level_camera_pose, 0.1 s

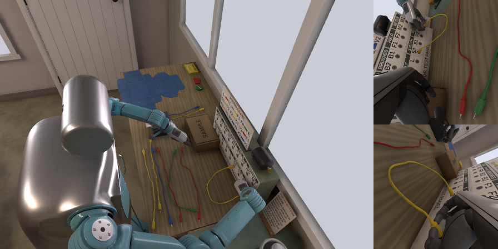R 286 982 496, 35 93 10, -28 0 96, 2, tips 18 35 106, 19 58 107, 6 45 62. L 8 974 787, 21 91 36, -88 2 47, 12, tips 17 -28 106, 17 -67 107, 6 -43 74. Base. Camera 1800, 2 73 69, 100 -3 0
R571746374535593510472500596002t500500500i500500500m500500500 L502743447521591536412502547012t500500500i500500500m500500500 B500500500

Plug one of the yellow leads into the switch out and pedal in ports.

R573746374536593509472501596000t500507497i501492495
